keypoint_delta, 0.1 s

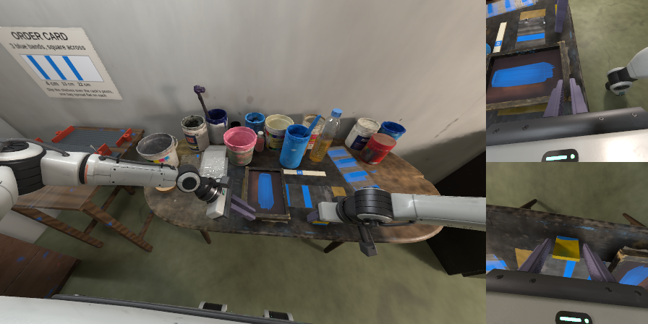R 279 558 242, 3 95 30, -100 0 8, 72. L 27 537 252, 67 74 -4, -6 0 -100, 14. Base. Head 6 47. Camera 591, 0 73 68, 100 0 0

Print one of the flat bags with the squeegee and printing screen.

R500488497 L500500500501499515499499486 B500500500 E501500
